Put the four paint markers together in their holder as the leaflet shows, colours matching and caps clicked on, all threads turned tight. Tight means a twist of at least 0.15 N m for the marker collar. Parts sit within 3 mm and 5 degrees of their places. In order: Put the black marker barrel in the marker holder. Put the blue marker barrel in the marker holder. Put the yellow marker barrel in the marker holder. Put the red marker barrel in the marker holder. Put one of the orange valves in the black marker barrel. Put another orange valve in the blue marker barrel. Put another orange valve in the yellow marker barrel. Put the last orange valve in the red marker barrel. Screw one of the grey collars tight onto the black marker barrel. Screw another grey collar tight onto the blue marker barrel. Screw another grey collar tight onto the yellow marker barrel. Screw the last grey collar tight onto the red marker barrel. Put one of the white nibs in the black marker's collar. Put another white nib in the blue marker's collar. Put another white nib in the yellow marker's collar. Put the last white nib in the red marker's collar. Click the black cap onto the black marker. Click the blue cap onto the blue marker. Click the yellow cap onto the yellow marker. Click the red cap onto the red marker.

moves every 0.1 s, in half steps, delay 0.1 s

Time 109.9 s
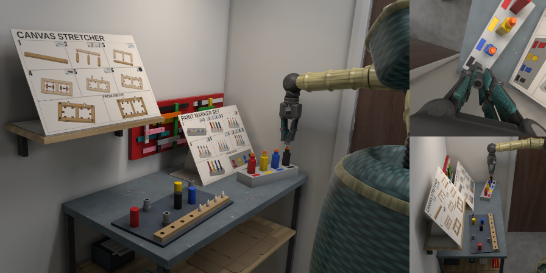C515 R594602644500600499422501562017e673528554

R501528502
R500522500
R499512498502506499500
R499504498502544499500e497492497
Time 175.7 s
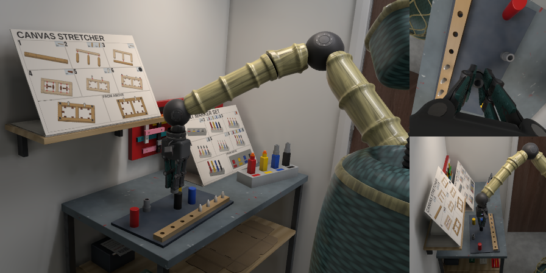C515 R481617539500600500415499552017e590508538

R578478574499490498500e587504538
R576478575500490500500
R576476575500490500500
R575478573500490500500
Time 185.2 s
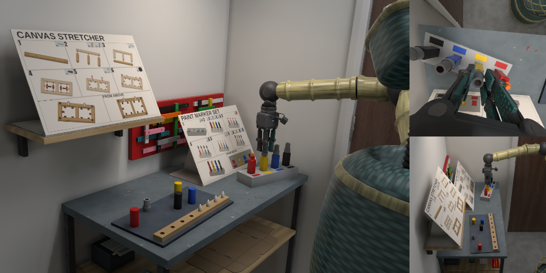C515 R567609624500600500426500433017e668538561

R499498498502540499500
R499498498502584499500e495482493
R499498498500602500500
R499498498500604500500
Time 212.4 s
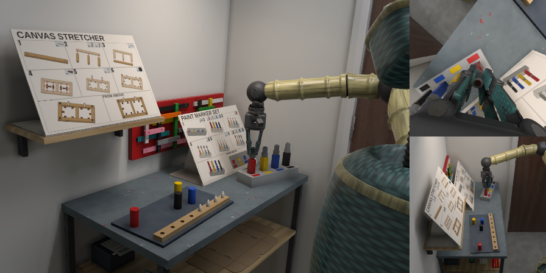C515 R553608614500600500407500536016e660534562

R499500498502606499500e490472487
R500500500502606499500
R500500500502604499500e488472486
R500500500502606499500
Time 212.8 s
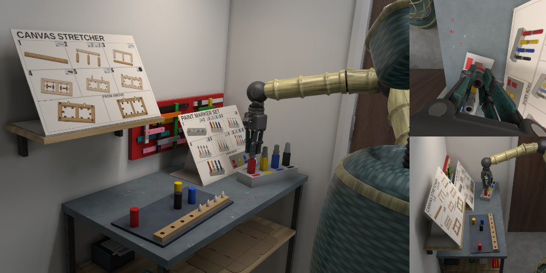C515 R553608614500600500451500587016e658529560

R500498500502606499500
R502498499502606499500e482464482
R500498500502606499500
R502498499501606497500e475462480
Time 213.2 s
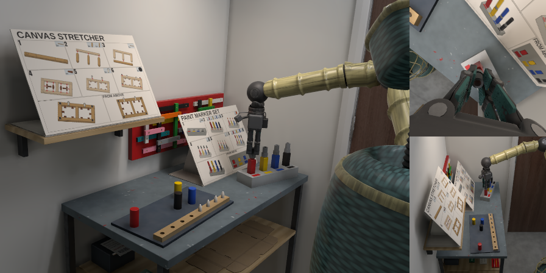C515 R553608614499600500537500593016e653520555

R499498498501604497500
R499498498501604497500
R502498499501606497500e465458471
R502498499501606497500
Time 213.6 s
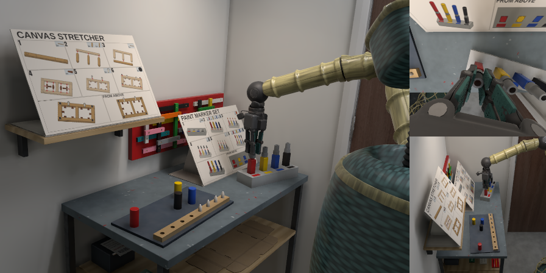C515 R553609614500600500592501539016e647512550

R502498499501606497500e459460467
R502498499501606497500
R501498497503606497500e449458465
R501498497503606497500
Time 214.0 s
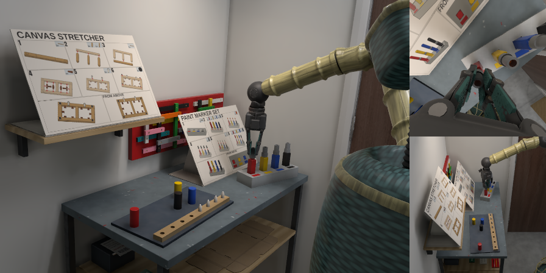C515 R553609614499600500592501461016e638503543

R502498499501606497500
R500498500501606497500e437466461
R500498500501598497500
R502498499501560497500
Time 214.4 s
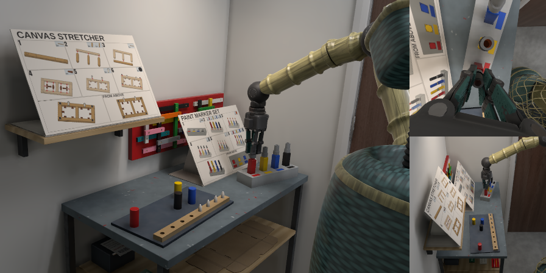C515 R553609614499600500546500411016e628497537

R502498499501522497500
hold
R500498500
hold
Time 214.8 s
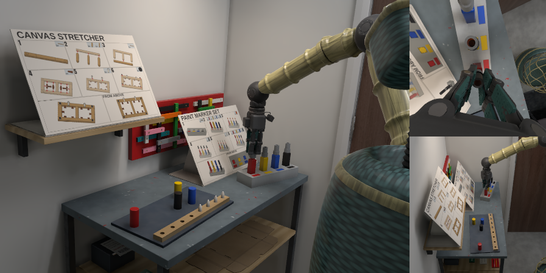C515 R553609614500600500520500402016e623495534

R499498498500496500513
R499498498500484500500
R500498500500466500500
R500500500500434500500e541520526
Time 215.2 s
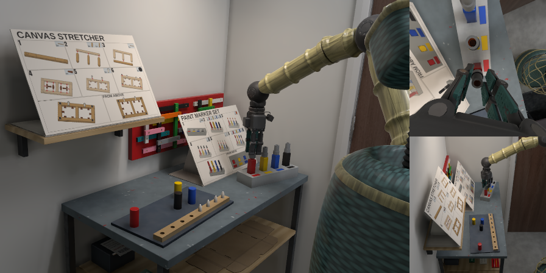C515 R553608614500600500528500404030e625496535

R499500498500406500500
R502500499500394500500e560538540
R499500498498392501500
R497500499498392501500e553544541
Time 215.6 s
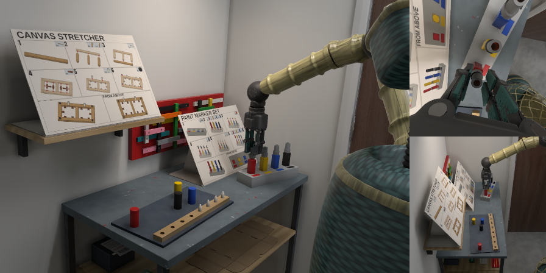C515 R553608614500600500583500444030e637503543

R498500501500392500500
R500500500500392500500e544544534
R499500498498392501500
R499500498498392501500e536544531
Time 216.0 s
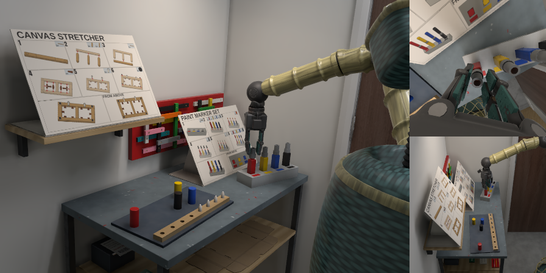C515 R553608614500600500598500522030e647512550

R497500499500392500500
R499500498500392500500e530542527
R499500498500392500500
R500500500498392501500e524540522
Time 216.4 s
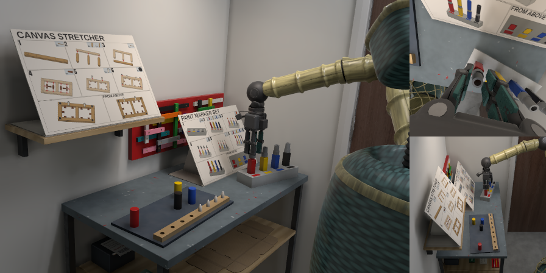C515 R553608614500600500551500586030e654521555

R497500499498392501500
R497498499500392500500e518536518
R499498498500392500500
R499500498500392500500e515534515
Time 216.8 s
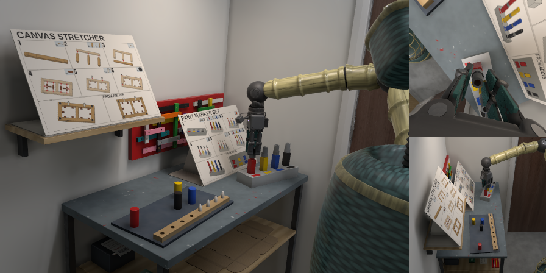C515 R553608614500600500483500598030e657527558

R499500498500392500500
R499500498498392501500e512532514
R499498498497392499500
R500500500500394500500e509526511
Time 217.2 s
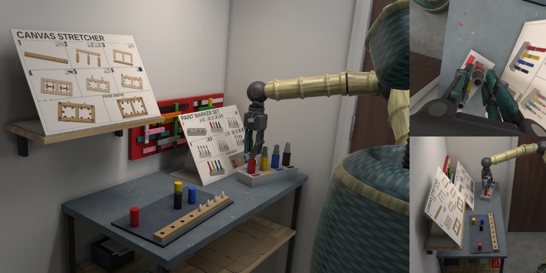C515 R553608614500600500417500555030e660534561

R499500498500396500500
R499498498500396500500e509526511
R497498499500396500500
R499500498498398501500
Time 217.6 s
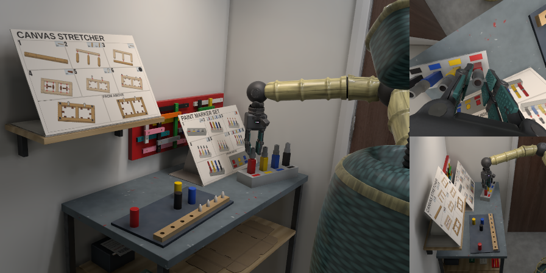C515 R553608614500600500402500479030e662539564

R499500498498398501470e506524509
R499500498500426500500
hold
R500498500500524500500
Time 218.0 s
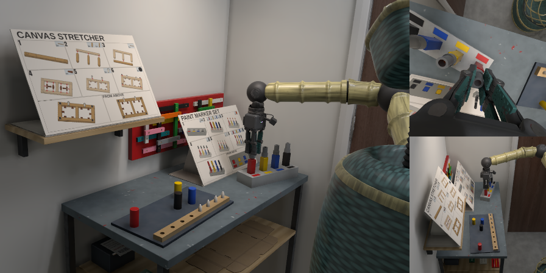C515 R553609614500600500439500421017e663543565

R499498498500572500500
R499498498502598499500e495482493
R499498498502604499500
R500498500500602500500
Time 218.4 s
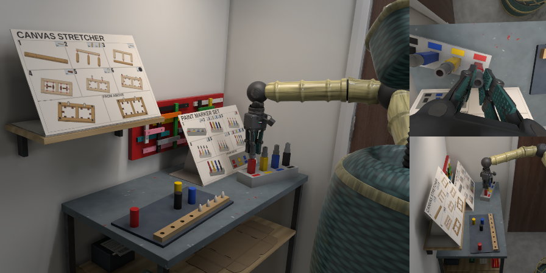C515 R553609614500600500407500463017e662540564

R500498500502604499500e492476490
R499498498502604499500
R499498498502602499500
R500498500501604497500e489474489
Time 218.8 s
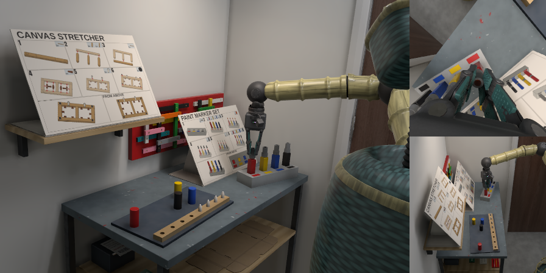C515 R553609614499600500405499530017e661536562

R500498500501604497500
R500498500502604499500
R501498497502604499500e488470486
R501498497502602499500
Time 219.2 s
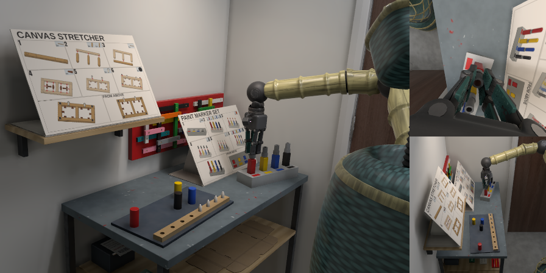C515 R553609614500600500453500588017e658530560

R500498500499602498500e482468483
R500498500499604498500
R499498498501604497500e479464480
R501498497501602497500
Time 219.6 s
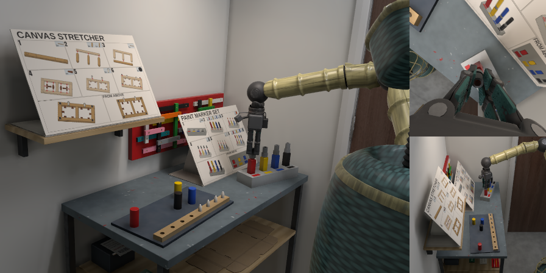C515 R553609614499600499528501596017e655523556

R502498499502604499500e476462478
R502498499501604497500
R499498498501602497500e465460473
R499498498501602497500
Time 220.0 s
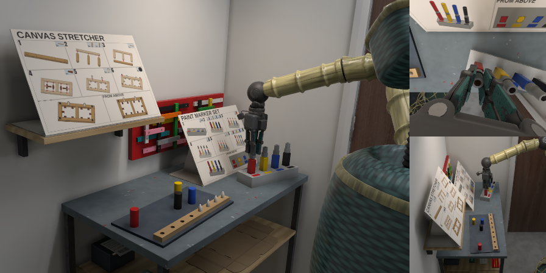C515 R553609614499600500587501549017e650515552

R502496499501604497500e462458470
R502496499502604499500
R502498499502604499500e454458467
R499498498501604497500
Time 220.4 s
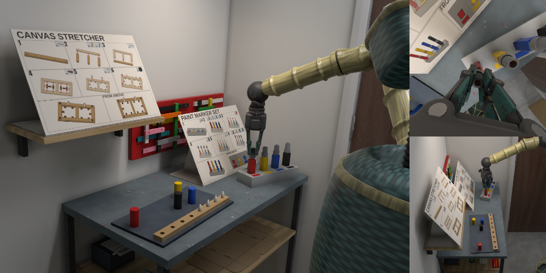C515 R553609614499600500594501465017e639504544

R500498500501602497500e442462463
R500498500501602497500
R502498499501602497500e439468462
R501498497501572497500
